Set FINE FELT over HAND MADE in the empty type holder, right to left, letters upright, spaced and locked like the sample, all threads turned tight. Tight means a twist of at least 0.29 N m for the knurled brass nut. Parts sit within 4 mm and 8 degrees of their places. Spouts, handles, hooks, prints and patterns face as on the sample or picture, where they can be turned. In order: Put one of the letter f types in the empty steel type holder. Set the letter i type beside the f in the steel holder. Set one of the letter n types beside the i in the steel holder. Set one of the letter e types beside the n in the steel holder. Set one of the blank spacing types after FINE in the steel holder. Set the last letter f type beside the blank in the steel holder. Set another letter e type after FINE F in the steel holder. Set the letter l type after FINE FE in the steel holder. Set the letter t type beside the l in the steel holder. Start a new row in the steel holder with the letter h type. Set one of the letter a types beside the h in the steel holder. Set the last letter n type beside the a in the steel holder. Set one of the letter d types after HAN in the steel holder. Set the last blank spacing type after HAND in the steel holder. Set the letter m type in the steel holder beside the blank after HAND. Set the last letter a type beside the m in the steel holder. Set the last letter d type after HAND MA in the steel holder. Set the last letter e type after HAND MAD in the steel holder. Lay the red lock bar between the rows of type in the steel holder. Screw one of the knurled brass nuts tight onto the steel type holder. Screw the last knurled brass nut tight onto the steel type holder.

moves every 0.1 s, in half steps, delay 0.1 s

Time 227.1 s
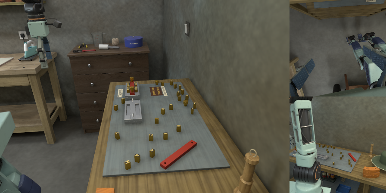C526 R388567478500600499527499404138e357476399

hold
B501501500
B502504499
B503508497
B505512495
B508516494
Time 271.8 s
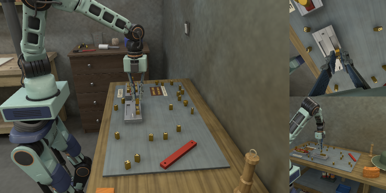C526 R486605469500600500600500503015e417495434

R500506506502494501500
hold
hold
R498514499500502500500
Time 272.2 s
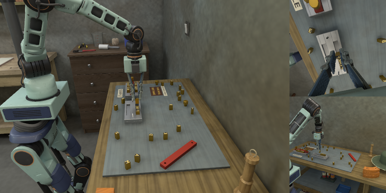C526 R486606471499600500600501508015e418496433

R499526497
R501528498
R501522498
R499518497
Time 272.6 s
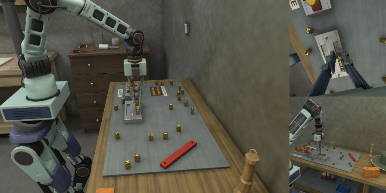C526 R486611470499600500600501507015e420498433

R501514496
R501512496
R501508496
hold
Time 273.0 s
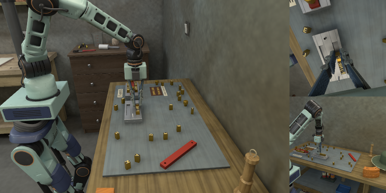C526 R486614470499600500600501507015e421499432

hold
R499504497500500500513
hold
R500502500
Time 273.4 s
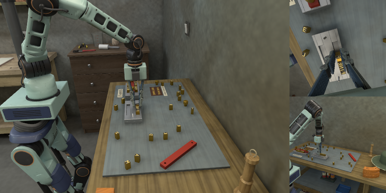C526 R486614469499600500600501507022e421499432

hold
R500490500
R500478500
R503462503500502500500
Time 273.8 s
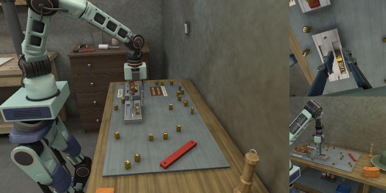C526 R486612469499600500600501507028e420498433

R508448512500506500500
R519448533502514501500e502492516
R538460564504526501500
R556478588504536500500
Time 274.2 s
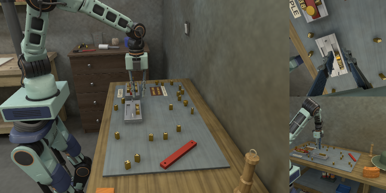C526 R490602475500600501600500499028e419496435

R566492602504542500500
R568498607505546498500
R569500612505548498500
R569500610506546496500e562536567
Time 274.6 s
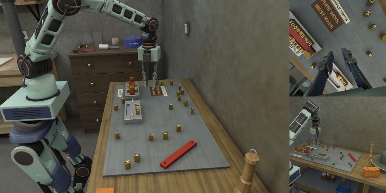C526 R506601500501600505592501462028e436502451

R571502611506546496500e558540571
R572502609504548495500e553542580
R571502612505548493500
R569510610505546493500
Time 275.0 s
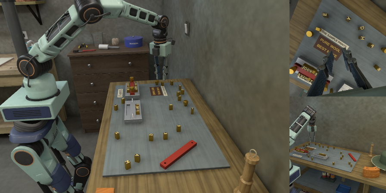C526 R522601524505600506573501432028e449512469

R569522605505546493500
R561530592505540493500
R548534572502530494500
R531532542502518494500
